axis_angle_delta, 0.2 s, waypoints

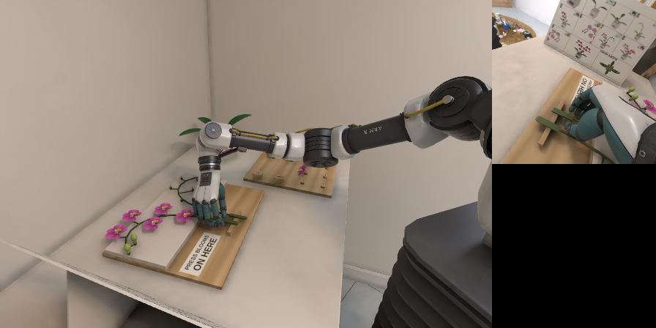R 422 -463 838, -23 17 -96, 58 81 0, 21, tips 15 29 124, 21 65 125, 4 65 125, -12 66 121, -27 67 109. Base. Camera 584 136 1333, -32 -83 -46, -94 35 2

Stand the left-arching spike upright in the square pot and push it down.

position: 0.1 0.0 -0.3; rotation: -0.75 -0.17 0.63 0.4; gripper: 2.0; thumb: 0.0 0.0 0.0; index: 0.0 0.0 0.0; middle: 0.0 0.0 0.0; ring: 0.0 0.0 0.0; little: 0.0 0.0 0.0
base: 0.0 0.0 0.0
